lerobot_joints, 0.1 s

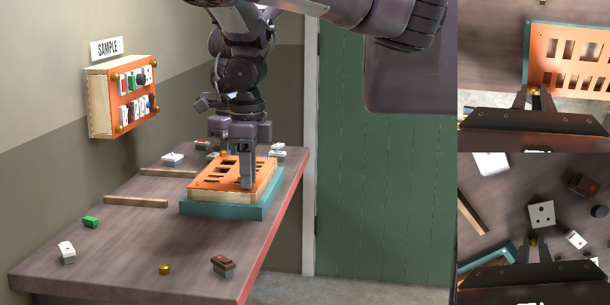R joints 103 36 -124 105 -62 4 -1, 454 -169 19, 0 0 -100, -37 -93 0, 17. L joints 107 32 -115 127 -69 2 3, 344 102 74, 0 0 -100, 1 -100 0, 26. Torso joints 750. Base. Camera 98 1119 432, 26 -92 -28, -96 -26 -3
{"right_j1.pos": 103.2, "right_j2.pos": 35.5, "right_j3.pos": -124.1, "right_j4.pos": 104.7, "right_j5.pos": -62.0, "right_j6.pos": 3.7, "right_j7.pos": -1.4, "right_grip.pos": 16, "left_j1.pos": 107.1, "left_j2.pos": 32.0, "left_j3.pos": -114.8, "left_j4.pos": 127.4, "left_j5.pos": -69.2, "left_j6.pos": 2.3, "left_j7.pos": 3.0, "left_grip.pos": 24, "t1.pos": 749.6, "forward.pos": 0.0, "left.pos": 0.0, "turn_left.pos": 0.0}

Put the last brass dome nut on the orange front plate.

{"right_j1.pos": 107.0, "right_j2.pos": 35.9, "right_j3.pos": -123.7, "right_j4.pos": 108.1, "right_j5.pos": -63.7, "right_j6.pos": 5.8, "right_j7.pos": -9.9, "right_grip.pos": 12, "left_j1.pos": 109.2, "left_j2.pos": 34.7, "left_j3.pos": -113.5, "left_j4.pos": 128.7, "left_j5.pos": -70.8, "left_j6.pos": 4.8, "left_j7.pos": 4.4, "left_grip.pos": 24, "t1.pos": 749.8, "forward.pos": 0.0, "left.pos": 0.0, "turn_left.pos": 0.0}
